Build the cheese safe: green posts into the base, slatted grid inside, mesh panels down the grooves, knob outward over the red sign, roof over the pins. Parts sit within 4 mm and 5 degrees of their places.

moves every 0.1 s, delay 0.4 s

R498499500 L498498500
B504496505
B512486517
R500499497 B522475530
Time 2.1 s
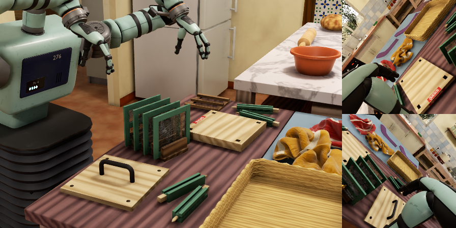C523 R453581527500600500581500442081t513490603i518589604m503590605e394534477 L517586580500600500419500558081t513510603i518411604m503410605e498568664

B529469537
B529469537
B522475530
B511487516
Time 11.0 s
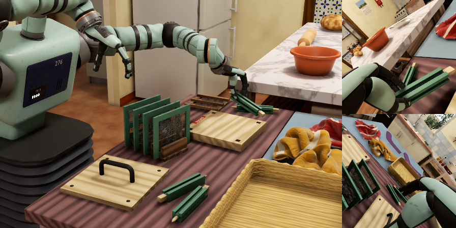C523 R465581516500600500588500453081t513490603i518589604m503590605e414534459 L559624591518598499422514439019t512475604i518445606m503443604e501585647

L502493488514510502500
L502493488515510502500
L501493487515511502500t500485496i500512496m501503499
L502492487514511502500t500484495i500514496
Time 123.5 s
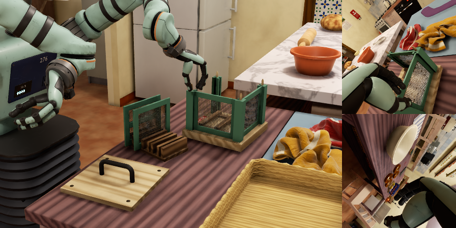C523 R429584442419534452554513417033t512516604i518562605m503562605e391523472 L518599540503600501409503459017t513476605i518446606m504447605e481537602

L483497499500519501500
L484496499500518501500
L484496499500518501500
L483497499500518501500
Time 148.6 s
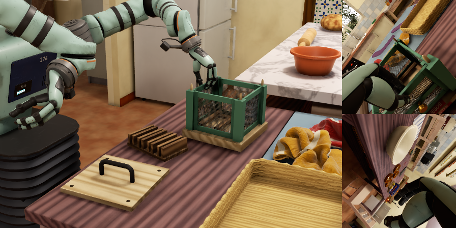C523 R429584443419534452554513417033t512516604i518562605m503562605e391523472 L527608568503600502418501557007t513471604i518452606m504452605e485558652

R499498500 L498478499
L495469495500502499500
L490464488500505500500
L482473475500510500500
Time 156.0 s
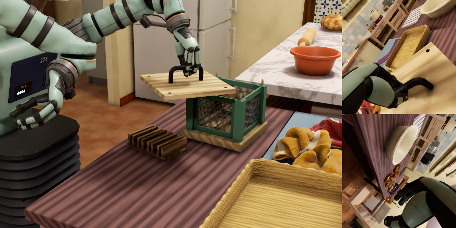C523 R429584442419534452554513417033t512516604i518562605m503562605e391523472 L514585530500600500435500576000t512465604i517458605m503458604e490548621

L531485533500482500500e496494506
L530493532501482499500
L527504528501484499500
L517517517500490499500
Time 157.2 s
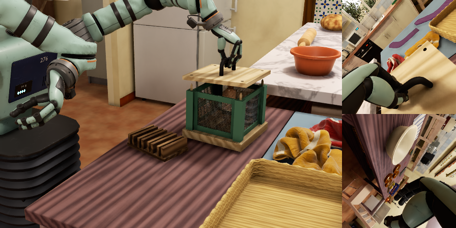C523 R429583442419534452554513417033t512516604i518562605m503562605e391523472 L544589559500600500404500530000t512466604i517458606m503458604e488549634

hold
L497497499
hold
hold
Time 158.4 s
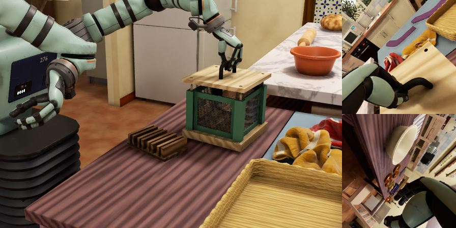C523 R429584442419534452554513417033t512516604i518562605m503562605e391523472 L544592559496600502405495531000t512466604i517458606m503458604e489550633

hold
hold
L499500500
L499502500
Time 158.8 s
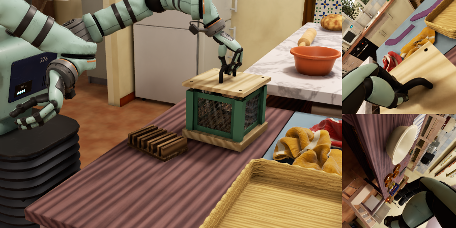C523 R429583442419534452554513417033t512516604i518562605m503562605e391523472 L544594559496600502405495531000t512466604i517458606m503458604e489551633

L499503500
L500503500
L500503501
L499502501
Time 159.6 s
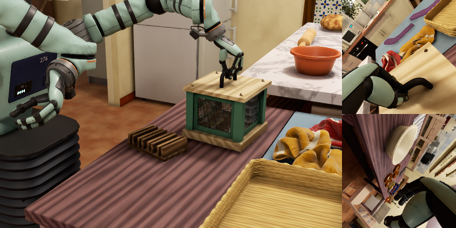C523 R429584442419534452554513417033t512516604i518562605m503562605e391523472 L544597559496600502405495531000t512466604i517458605m503458604e490552633

L499502500t500498499i500502499
Lt500501500i500499500m500499500
L499500501i500498501m500498500
L499499501t501502500i500497501m500497500
Lt501503500i500497500m500497500
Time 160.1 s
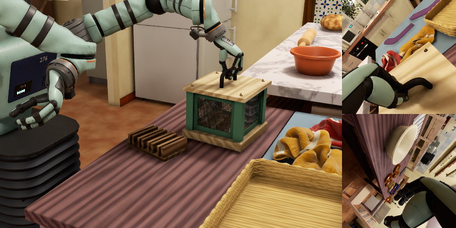C523 R429584442419534452554513417033t512516604i518562605m503562605e391523472 L544597559496600502405496531000t512466604i517458605m503458604e490553633

L498497500t500506500i499493500m500494500
L498494500t500512500i500487500m500488501
L499488500t500511500i500486500m500488501
L499481500t501507500i501491499m500491501
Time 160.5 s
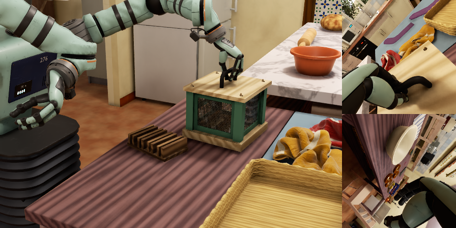C523 R429584442419534452554513417033t512516604i518562605m503562605e391523472 L545598559496600502405495531000t512467604i517456606m503457604e490553633

L499473500
L498468501i501499500
L498467501m500499500e496488492
L499468500e496488490
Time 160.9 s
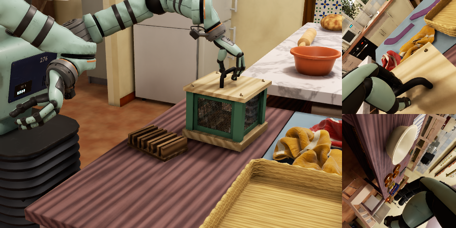C523 R429583442419534452554513417033t512516604i518562605m503562605e391523472 L545595559496600502405495531022t512478604i517443606m503445605e490551633

L499473500
L498480500
L498489500
L499495500
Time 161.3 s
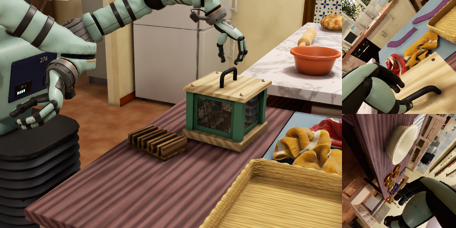C523 R429584442419534452554513417033t512516604i518562605m503562605e391523472 L544582559496600502405495531025t513479604i518441605m503442605e488546630

hold
hold
hold
hold
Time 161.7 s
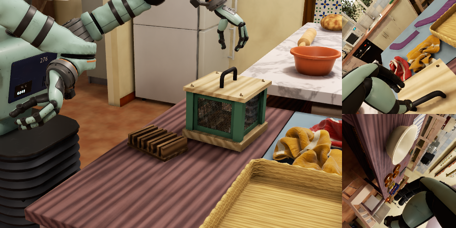C523 R429584442419534452554513417033t512516604i518562605m503562605e391523472 L544575559496600502405495531026t513480604i518441606m503442605e487545629

hold
hold
hold
hold
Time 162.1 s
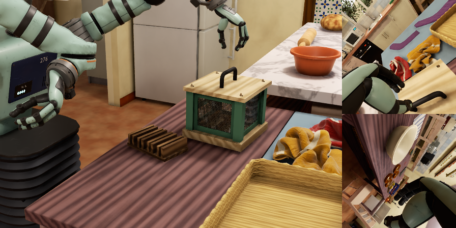C523 R429584442419534452554513417033t512516604i518562605m503562605e391523472 L544575559496600502405495531026t513480604i518441606m503442605e487545629

hold
hold
hold
hold
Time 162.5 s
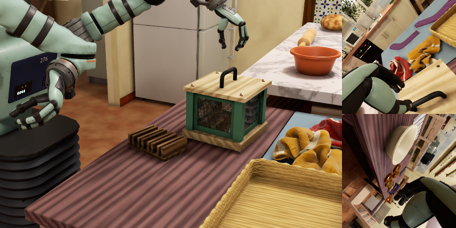C523 R429583442419534452554513417033t512516604i518562605m503562605e391523472 L544575559496600502405495531026t513480604i518441606m503442605e487545629

done
